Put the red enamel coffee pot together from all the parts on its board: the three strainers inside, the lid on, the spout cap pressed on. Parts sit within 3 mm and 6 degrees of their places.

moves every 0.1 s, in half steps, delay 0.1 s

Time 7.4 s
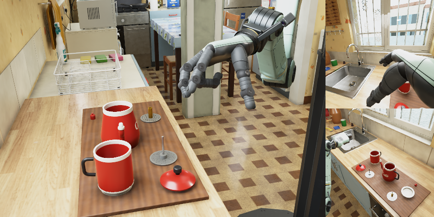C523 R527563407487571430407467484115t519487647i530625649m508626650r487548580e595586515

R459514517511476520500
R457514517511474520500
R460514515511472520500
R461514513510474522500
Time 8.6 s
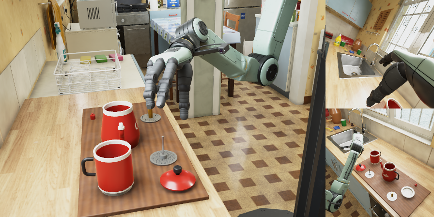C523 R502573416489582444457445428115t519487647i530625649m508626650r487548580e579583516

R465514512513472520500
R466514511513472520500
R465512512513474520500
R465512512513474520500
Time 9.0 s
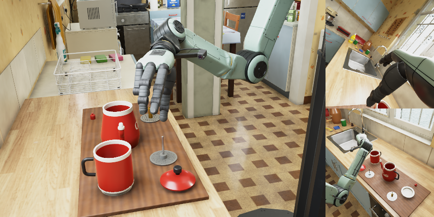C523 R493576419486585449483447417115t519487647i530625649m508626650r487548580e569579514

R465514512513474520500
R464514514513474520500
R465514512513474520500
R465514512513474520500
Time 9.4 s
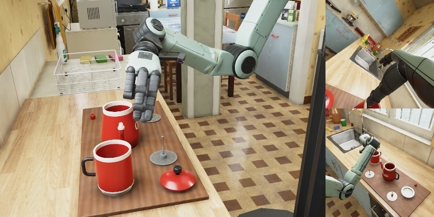C523 R485580422482587454509455411115t519487647i530625649m508626650r487548580e559574512

R462514514513474520500
R462514514513474520500
R462514514513474520500
R460516515513474520500
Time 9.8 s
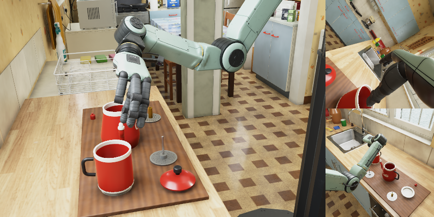C523 R477583425477588458534466412115t519487647i530625649m508626650r487548580e549567509

R458520515513474520500
R459524511513476519500
R461528505512480516500
R468526501507486512500
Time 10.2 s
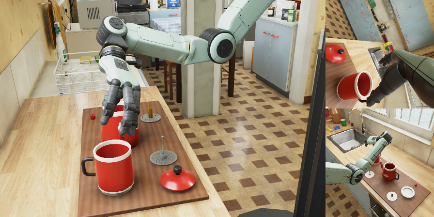C523 R468588428472587460555481419115t519487647i530625649m508626650r487548580e540559507

R482522499504494507500
R492514498
hold
R500500500500500500500
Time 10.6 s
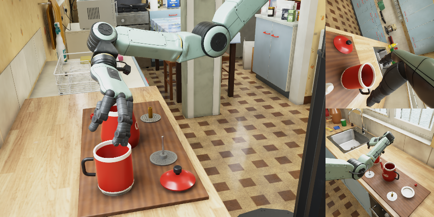C523 R463593428469587462562488422115t519487647i530625649m508626650r487548580e536554505

hold
Ri500499500
R506504502t500504501i500495501m500496500
R515510506t500505501m500495500
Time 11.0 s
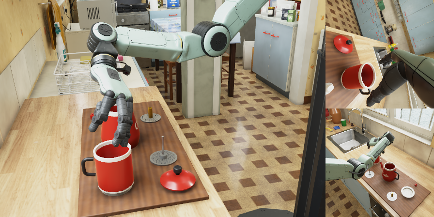C523 R463593428469587462562488422115t519487647i530625649m508626650r487548580e536554505

R522522509t500504501m500495500
R526534510t500504501i500498500m500499500
R518542503t500508501i500496500m500498500r500500498
R500542492t500501500i501500500m500499500r500500499
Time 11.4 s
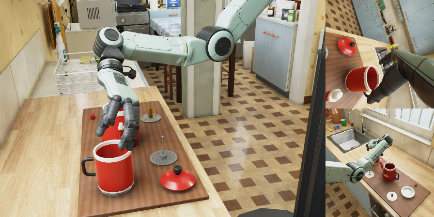C523 R467598429469587462562488422109t520492649i530620650m508621650r487548580e540559507

R491536487i500501500
R491526489i500502500r500500501
R496514493
R499502498t500499500
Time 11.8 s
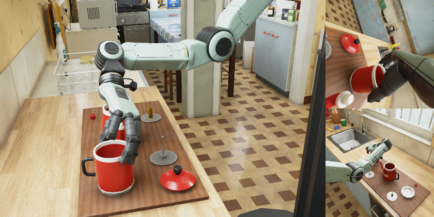C523 R466606427469587462562488422107t520494649i531619650m508620650r487548579e539558506

hold
Rt500502500i500498500m500498500
Rt500506500i500495500m500494500
Rt500509500i500492500m500491500
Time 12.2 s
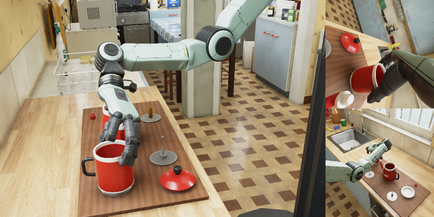C523 R466606427469587462562488422107t520493649i531619650m508620650r487548580e539558505

Rt500510500i500490500m500490500
Rt500506500i500494500m501500500
Ri500500501m500499500r500500499
Rt500511501i500498501m500495500r500500497
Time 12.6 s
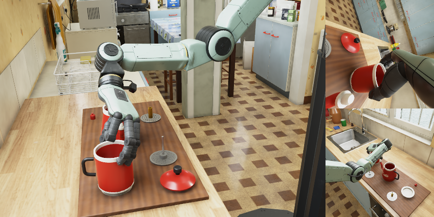C523 R466606427469587462562488422090t520502649i531609650m508612650r487548580e539558505

Rt500519501i500493501m500490500r500500496
hold
Rt500519500i499491500m500489499r500500496
hold
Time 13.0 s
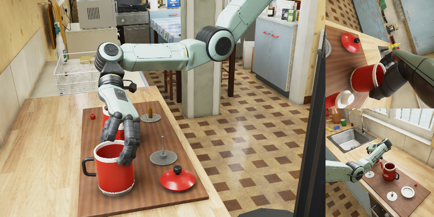C523 R466606427469587462562488422087t520504649i531609651m508611650r487548576e539558505

Rr500500497
Rr500501497
R500496500
R499484502t501519500r500501497
R496468505500504500500
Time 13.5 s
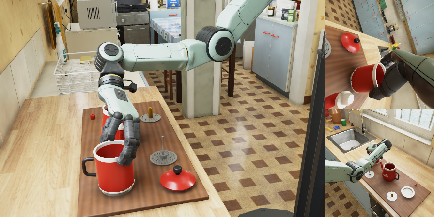C523 R466606427469587462562488422086t520504649i530609651m508610650r487549571e539558505

R494446515500516500500r500501497
R491430524500526500500
R487430530500532500500
R482438532500534500500r499502499
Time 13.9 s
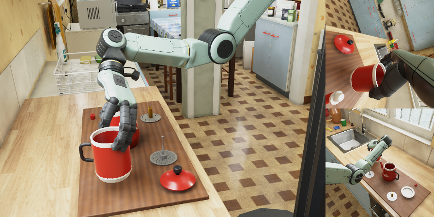C523 R464595430465587466553488416086t520504649i530609651m508610650r487550568e542561507

R482444532498536499500
R482444532499536502500
R482446532500536500500
R482444532500536500500
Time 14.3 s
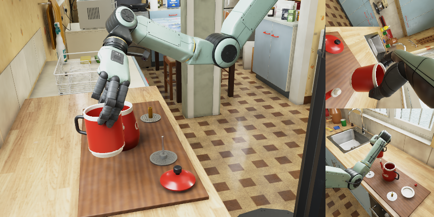C523 R460582438457587476528488405086t520504649i530609651m508610650r486552567e546565510

R485448535500536500500
R487454536500536500500
R490462541501536502500
R493468544501536502500
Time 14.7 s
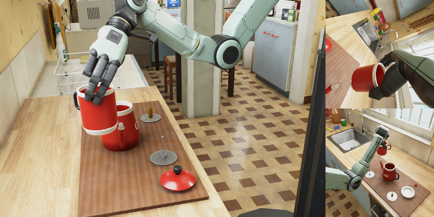C523 R456571446452587489500487401086t520504649i530609651m508610650r486552567e547566511

R500478548500536500500
R504486551500536500500
R509496555502536501500t499519500
R512502558502536501500
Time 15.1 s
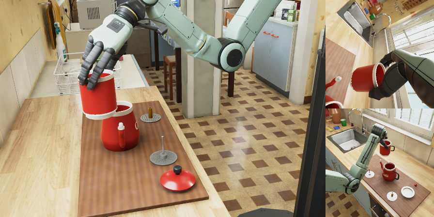C523 R455566457451587502472487405086t520504649i530609651m508610650r486552567e551569513

R513506560502536501500
R513508560502536501500
R515510561502536501500
R513512560502536501500
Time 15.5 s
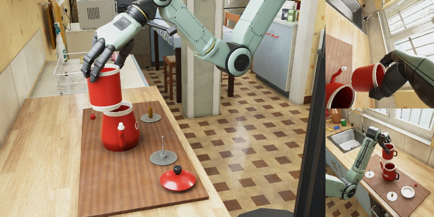C523 R458567471453587516447487416086t520504649i530609651m508610650r486552567e557574515

R513510554502532499500
R510508545502526499500
R507506531502518501500
R505502518502510501500
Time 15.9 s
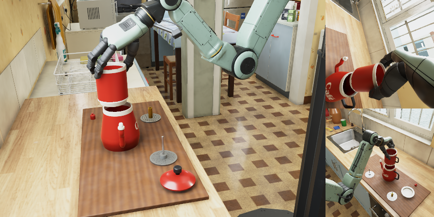C523 R461569484459587527428487432086t520504649i530609651m508610650r486552567e563577517

hold
hold
R501502498
R505508497
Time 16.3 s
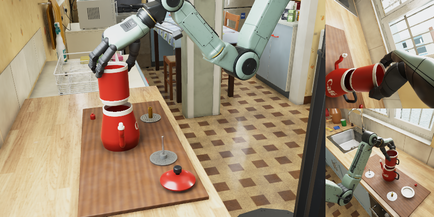C523 R461570486460587529425488435086t520504649i530609651m508610650r486552567e564578518

R510514495501502498500
R507516496
R503516497
R502514499
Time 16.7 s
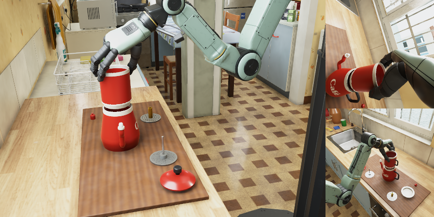C523 R462573485461587530425488435086t520504649i530609651m508610650r486552567e565579518

R502514501
R500514500
R500514500
hold
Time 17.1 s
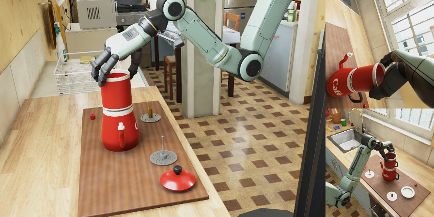C523 R462576485461587530425488435086t520504649i530609651m508610650r486552567e567580519

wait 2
R500502500t499514500i500494500m500492500
Rt500505500i500498500m500497500
Rt500499500i500501500m500501500
hold
Ri500501500m500501500
Rt501500500i500501500m500501500
